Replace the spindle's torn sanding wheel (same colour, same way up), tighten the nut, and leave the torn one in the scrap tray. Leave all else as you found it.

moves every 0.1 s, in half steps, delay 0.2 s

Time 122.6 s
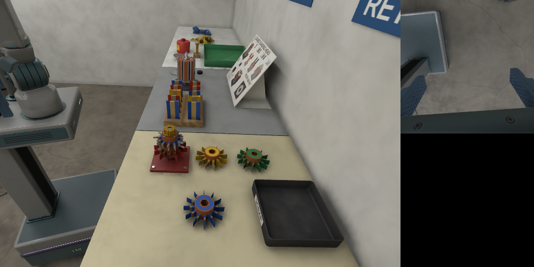C537 R379581351500600499529499404110e348493429

hold
R519498506500504498500
R546496517497510494500
R575492528497516490500
R594490534496522486500
R603490537496524484500
R605490539498524484500
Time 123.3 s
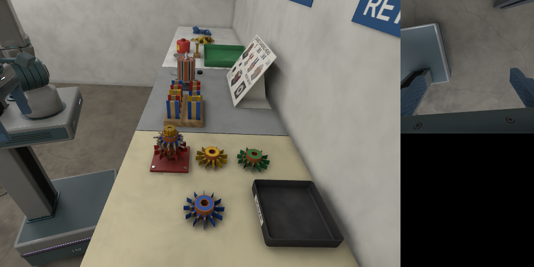C537 R390579355505600498521497402110e349493430

R607490539498522484500
R607490537498522484500
R607490537500522484500
R605488537500524484500
R605490537500524484500
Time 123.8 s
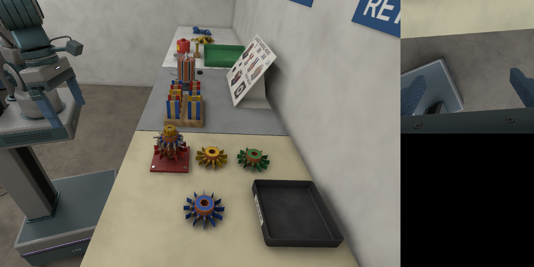C537 R419577365518598493498493400110e352493433

R605490539502522484500
R605490539502522484500
R607488537502522482500
R592490532502518484500
R569492525503514488500
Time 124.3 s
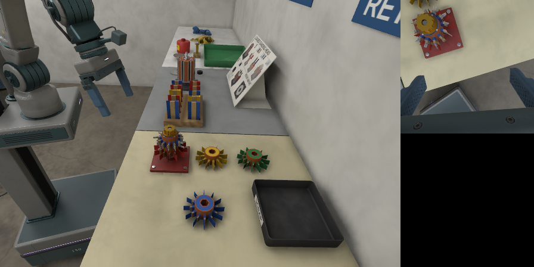C537 R447574375530595489476496403110e361495434

R542494514501510492500
R517498506
hold
hold
hold
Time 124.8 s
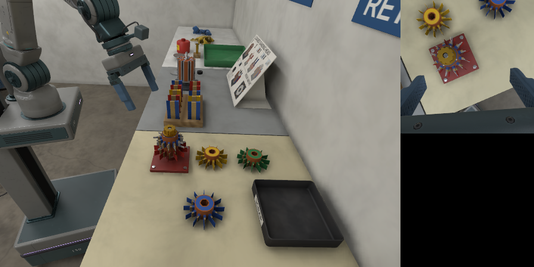C537 R460573380536592487466500406110e367497434

R500500502
hold
B500500498
R500500502 B500500497
B500500496
R502500504500498500500 B500500496
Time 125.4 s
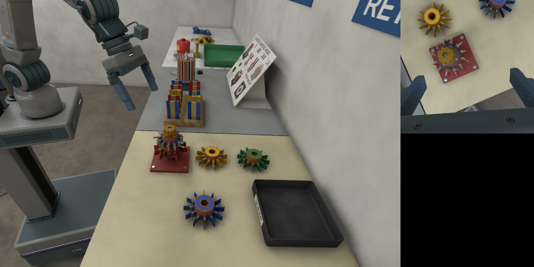C537 R460573380537592487466500406110e367497434

R503500506 B500500495
R503500508500498500500 B500500494
R503498508 B500500493
R505498510500498500500 B500500493
R505500511 B500500492
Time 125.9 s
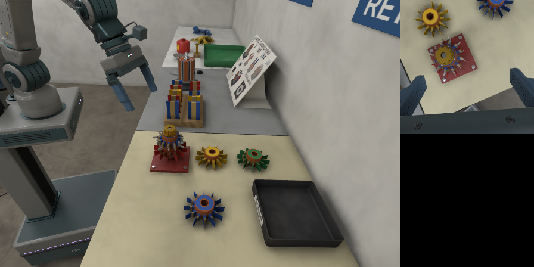C537 R460573379536592487466500406110e367497434

R506500515500496500500 B500500492
R506500515 B500500491
R508500515500496500500 B500500490
R508500517 B500500489
R508500519500496500500 B500500489
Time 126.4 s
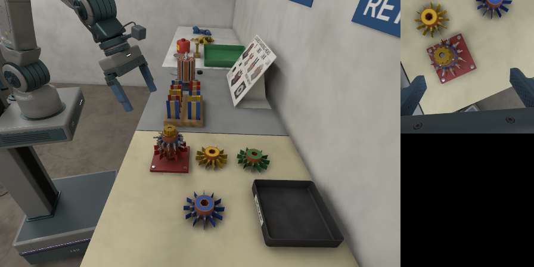C537 R459572378536592486465500406110e367496433

R508500519500496500500 B500500488
R510500521500496500500 B500500487
R511500523500496500500 B500500486
R511500523500496500500 B500500486
R511500525500494500500 B500500486
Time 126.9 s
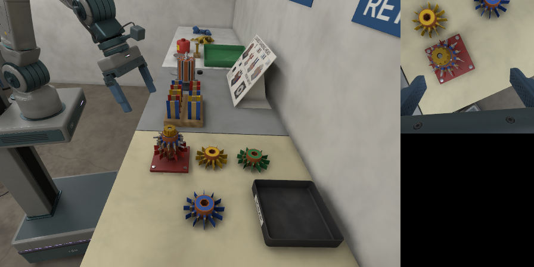C537 R459572377536592486465500406110e366496432

R513500527500494500500 B500500485
R513500529500494500500 B500500484
R513500529500494500500 B500500483
R513500529500494500500 B500500483
R513500531500494500500 B500500483
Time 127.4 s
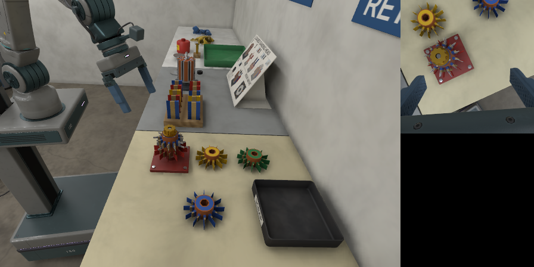C537 R458572376536592486464499407110e366496431

R514500533500492500500 B500500482
R516500534500492500500 B500500481
R516500534500494500500 B500500481
R516500536500494500500 B500500481
R516498536500492500500 B500500480
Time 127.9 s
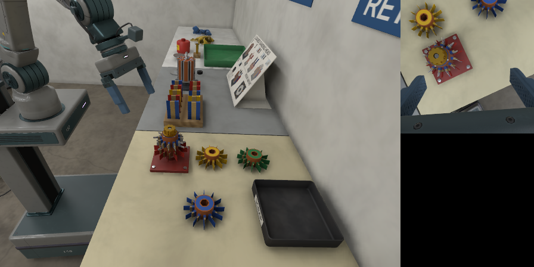C537 R458573375536592485464499407110e365496430

R518498536500492500500 B500500479
R518500536500492500500 B500500478
R518500538500492500500 B500500478
R518500540502492500500 B500500478
R519500542502492500500 B500500478
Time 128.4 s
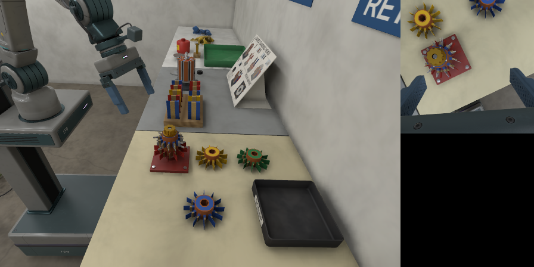C537 R458573374536592485463499407110e365496429

R519500542500490500500 B500500477
R519500544500490500500 B500500477
R521500544500492500500 B500500477
R521500544500492500500 B500500476
R521500544500490500500 B500500476
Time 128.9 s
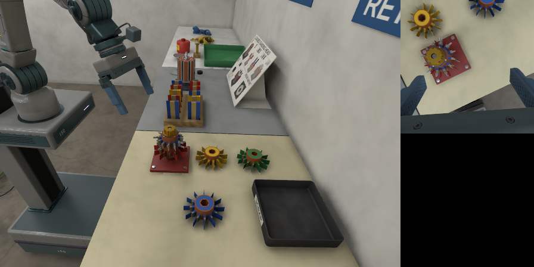C537 R457572374536592485463500407110e364495427

R519500544500490500500 B500500475
R521500546500490500500 B500500476
R523500548500490500500 B500500475
R523500548500490500500 B500500475
R521500546500490500500 B500500474
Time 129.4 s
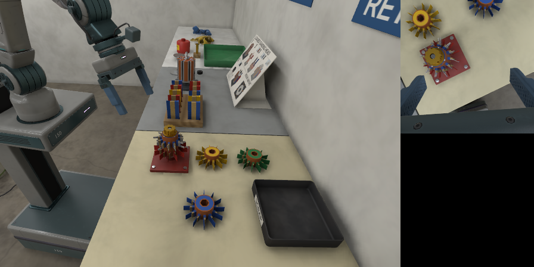C537 R457572374536592485463499407110e363495426

R521500546500490500500 B500500475
R523500548500490500500 B500500475
R524500550500490500500 B500500475
R524500550500490500500 B500500474
R521500548502490500500 B500500474
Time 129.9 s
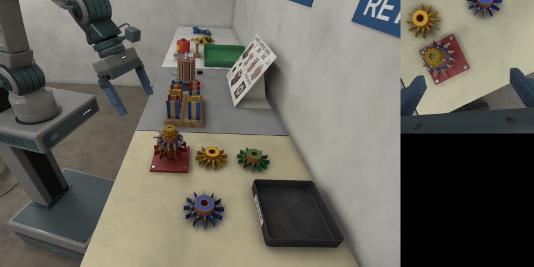C537 R457573374536592485463499407110e362495424

R523500548502490500500 B500500474
R523500548500490500500 B500500474
R524500550500490500500 B500500474
R524500550500490500500 B500500474
R524500550500490500500 B500500474
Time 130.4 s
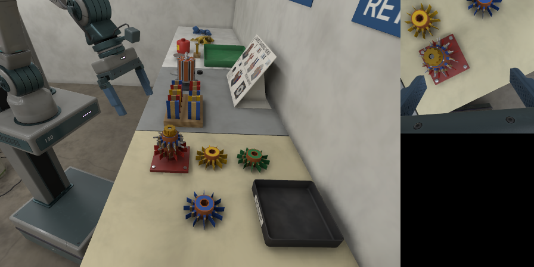C537 R457573373536592485462499407110e362495423

R524500550500490500500 B500500474
R524498550500490500500 B500500474
R524498550500488500500 B500500474
R523500548500488500500 B500500474
R521500548500490500500 B500500475
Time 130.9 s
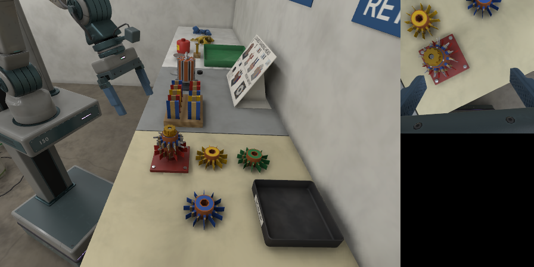C537 R457572373535592485462499408110e361495421

R521500548500490500500 B500500475
R524500550500490500500 B500500475
R523500548500490500500 B500500475
R523500548502490500500 B500500475
R521500548502490500500 B500500476
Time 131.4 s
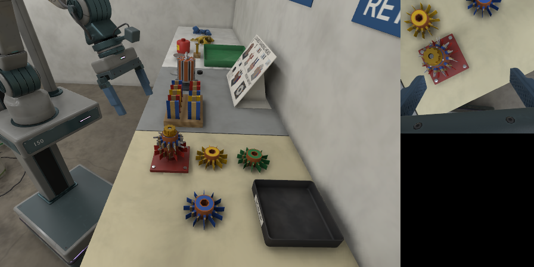C537 R457573373535592485462499407110e360495420

R521500546500490500500 B500500476
R523500546500490500500 B500500476
R523500546500490500500 B500500476
R521500546500490500500 B500500477
R521500546500492500500 B500500478
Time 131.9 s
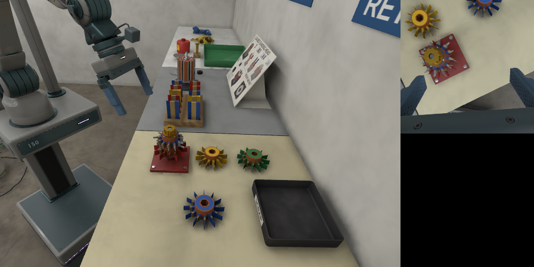C537 R457573373535592485462500407110e359495418

R521500544500492498500 B500500478
R521500542500490500500 B500500478
R519500542500490500500 B500500478
R519500542500492500500 B500500479
R518500540500492500500 B500500479
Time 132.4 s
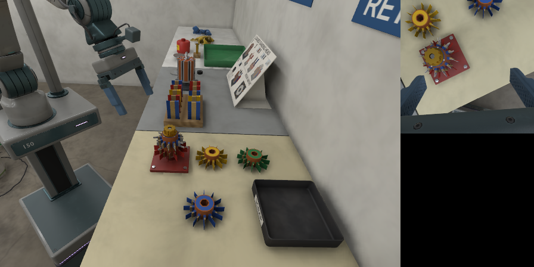C537 R457572373536592485463499407110e359495417

R520498540500492500500 B500500480
R518500540500492500500 B500500480
R518500540500492500500 B500500481
R516500538500492500500 B500500482
R518500536502492500500 B500500482
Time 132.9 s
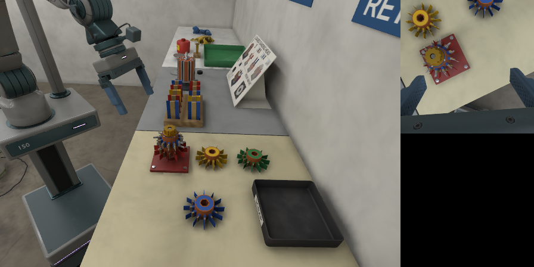C537 R457573374536592485463499407110e358495416

R516500534502492500500 B500500482
R516500532500492500500 B500500483
R516500534500492500500 B500500484
R516500534500494500500 B500500485
R513500531500494500500 B500500485
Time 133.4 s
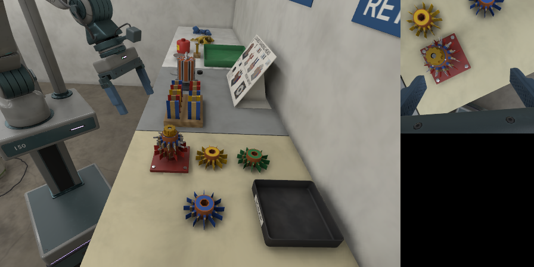C537 R458573374536592485463499407110e358496414

R513498529500494500500 B500500485
R513498529500494500500 B500500486
R513500527500494500500 B500500487
R513500527500494498500 B500500488
R513500525500494498500 B500500488
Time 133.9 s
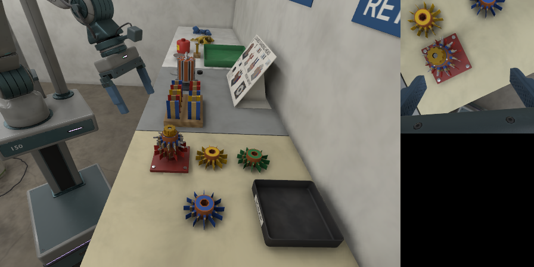C537 R458573375536592486464499407110e357496414

R511500525500496500500 B500500489
R511500523500496500500 B500500490
R510500521500496500500 B500500490
R508500519500496500500 B500500491
R508500517500496500500 B500500492
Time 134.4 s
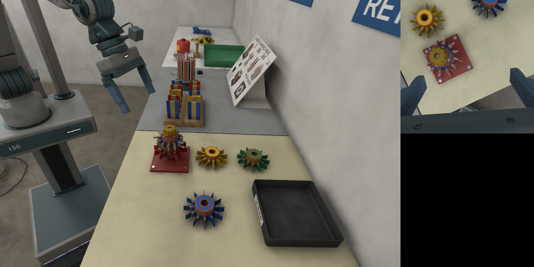C537 R458573376536592485464499407110e357496413

R508500517500496500500 B500500493
R508498517500496500500 B500500493
R506498515 B500500494
R505500511500498500500 B500500494
R505500510500496500500 B500500495
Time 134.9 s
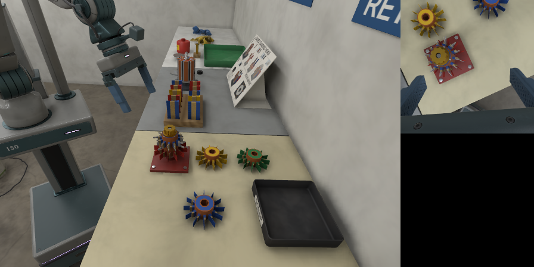C537 R459572377536592486465499407110e357496413

R505500510 B500500496
R503500510 B500500498
R503500510500498500500 B500500498
R503500508
R503500506
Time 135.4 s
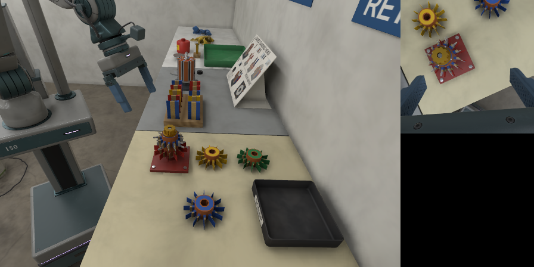C537 R459573377536592486465499406110e357496413

R503500510500498500500
R504500514 B501500500
R502500514 B503500500
R497500510 B504500500
R495500509 B505500501
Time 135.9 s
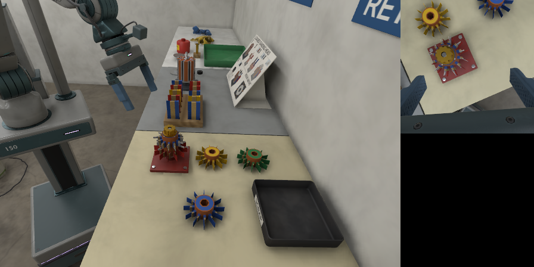C537 R460573380536592486466499406110e357496413

R493498513 B506500501
R492500515500498500500 B508500501
R489500513 B509500500
R489500513 B510500500
R490500517 B510500500
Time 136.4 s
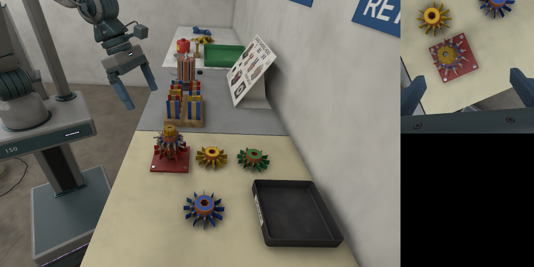C537 R460573380537592486467499406110e357495412

R488500519 B511500500
R486498522 B512500500
R484500522 B514500500
R484500522 B514500501
R485500524 B515500501
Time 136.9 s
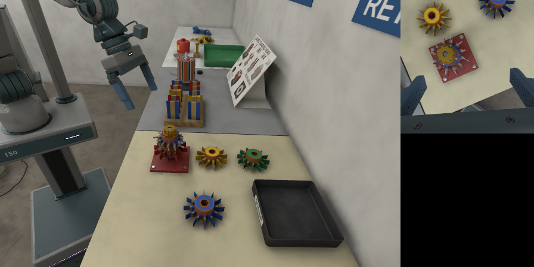C537 R460572380537592487467499406110e357494410

R483500526 B515500500
R483500526 B516500500
R483500526 B516500500
R483500528 B517500500
R483500528 B517500500
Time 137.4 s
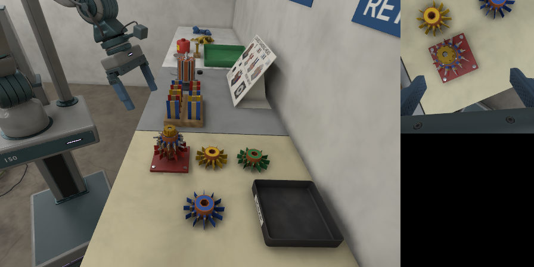C537 R460573380537592487467499406110e357492407

R481500528 B517500500
R481500528 B517500501
R481500530 B518500501
R481500530 B518500501
R481500528 B517500500
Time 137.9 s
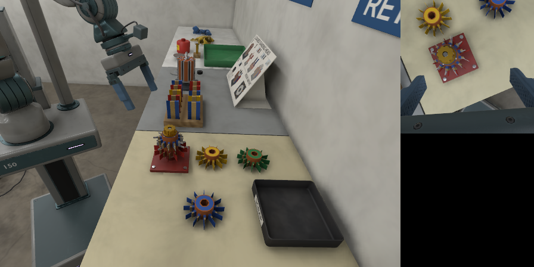C537 R460573380537592487467499405110e356491403

R481498528 B516500500
R481500526 B516500500
R483500526 B517500500
R483500526 B516500500
R483500526 B515500500
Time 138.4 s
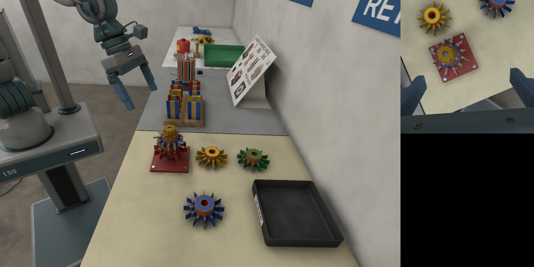C537 R460573380537592487467499405110e356490400

R485500524 B514500500
R486500522 B514500501
R486500522 B513500501
R486500522 B512500500
R486500520 B511500500
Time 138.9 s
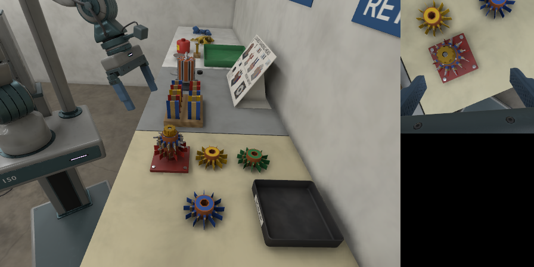C537 R461573380537592487468500405110e356490396

R490500515 B511500500
R490500515 B510500500
R491500513 B508500500
R491498513 B507500500
R493500511 B506500500
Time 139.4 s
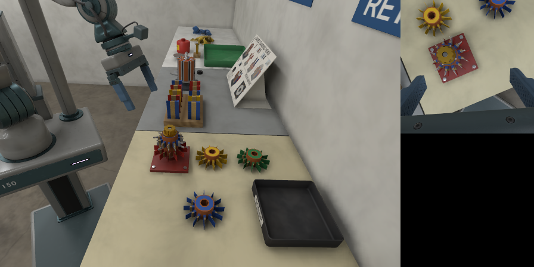C537 R461573380537592487468500405110e356490393

R495500507 B505500500
R496500504 B504500500
R496500504
hold
R498500502 B501500500
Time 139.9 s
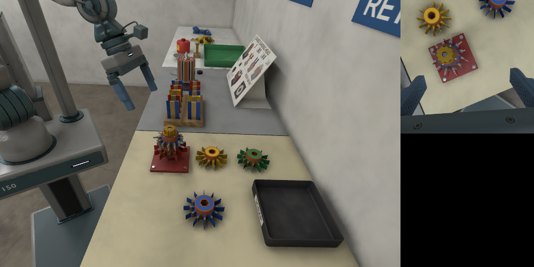C537 R461573380537592487468500405110e355490391

R498498502
R498500502 B502500500
R497500506 B503500500
R497500506 B504500500
R497500506 B505500500
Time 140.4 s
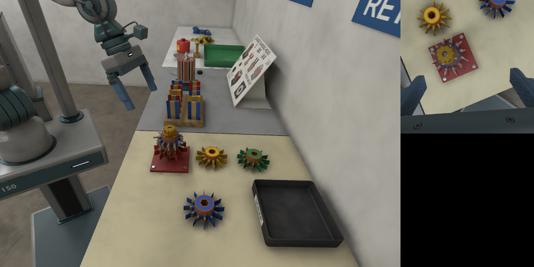C537 R460573380537592487468500405110e355490391

R493500509 B506500500
R493500511 B506500500
R491500511 B507500500
R491500513 B508500501
R491500513 B508500501
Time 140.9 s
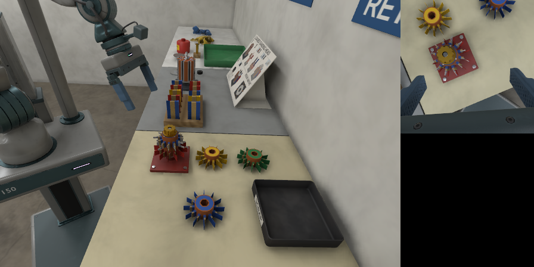C537 R461573380537592487468500405110e355490389

R490500515 B509500500
R488498517 B510500500
R490500515 B510500500
R490500517 B510500500
R488500519 B511500500
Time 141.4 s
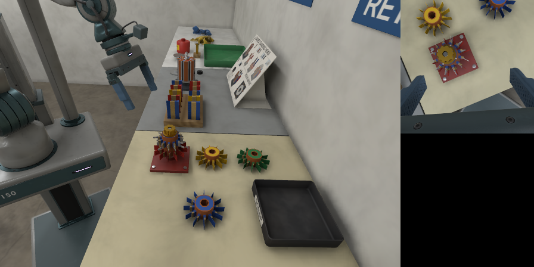C537 R460572380537592487468500405110e355490387

R488500517 B511500500
R488500515 B511500500
R488500519 B511500500
R488500519 B511500501
R490500517 B510500501
